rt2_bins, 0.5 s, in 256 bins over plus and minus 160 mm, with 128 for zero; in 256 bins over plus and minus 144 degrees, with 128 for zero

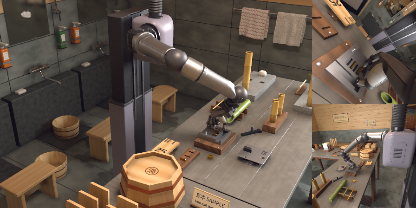R 467 -144 54, 11 0 -99, -99 2 -11, 11, tips 15 22 91, 15 54 92, 5 37 53, -8 36 47. Base. Camera 1026 -1450 874, -50 74 -44, 83 56 0

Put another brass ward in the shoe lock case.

0 128 128 125 128 131 128 255 128 129 127 128 127 128 128 128 128 128 128 128 128 128 128
